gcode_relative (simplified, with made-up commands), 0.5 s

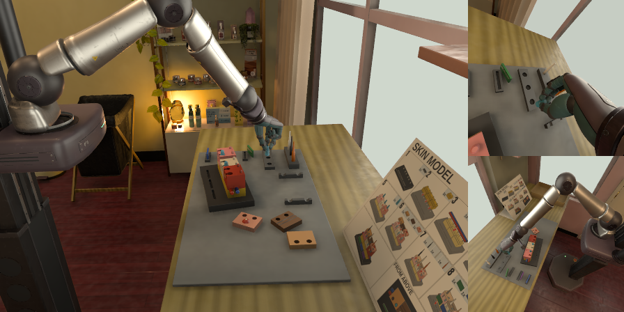R 614 310 99, 4 4 -100, 68 73 5, 2, tips 15 39 124, 24 55 125, 6 57 125, -9 40 58, -21 40 53. Base. Camera 516 -834 615, -1 90 -43, 100 -1 -4

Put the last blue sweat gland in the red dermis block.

G91 G1 X-52.8 Y-85.4 Z47.2 A0.1 B0.2 C10.1 S0.0
M100 (thumb) 0.1 1.6 -0.4
M100 (index) 0.3 -1.3 0.0
M100 (middle) 0.1 -1.3 -0.5
M100 (ring) -0.6 2.7 -1.8
M100 (little) -0.4 1.2 -1.2
